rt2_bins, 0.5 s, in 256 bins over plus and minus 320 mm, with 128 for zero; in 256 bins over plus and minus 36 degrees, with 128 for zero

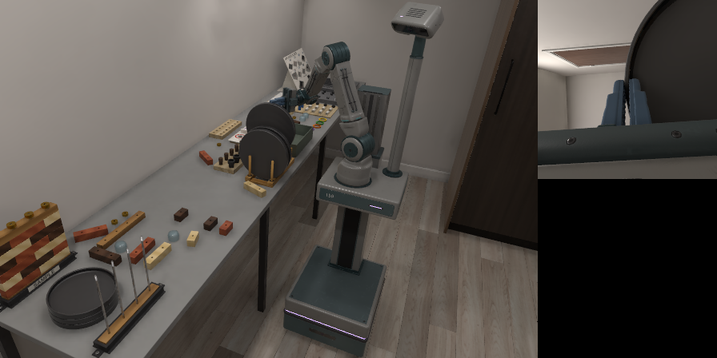R -6 -428 366, 86 -51 1, 0 -1 -100, 5. Base. Camera 1639 270 980, -80 -34 -50, -41 91 3

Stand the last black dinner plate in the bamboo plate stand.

0 128 128 95 128 129 129 254 128 128 128
